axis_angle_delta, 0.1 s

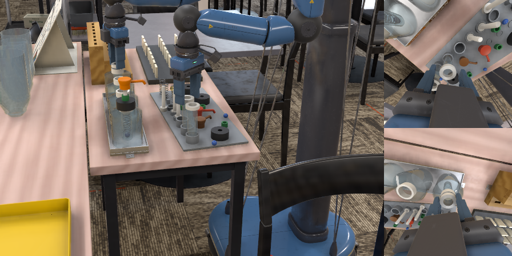R 562 -105 144, 0 0 -100, 34 -94 0, 39. L 386 174 125, -1 0 -100, -77 -64 1, 58. Base. Camera 664 1560 697, -19 -88 -43, -98 20 1

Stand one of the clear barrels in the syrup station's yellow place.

right position: 0.0 0.0 -0.3; rotation: 0.37 -0.93 -0.06 0.1; gripper: 3.6
left position: 0.0 0.0 0.0
base: 0.0 0.0 0.0
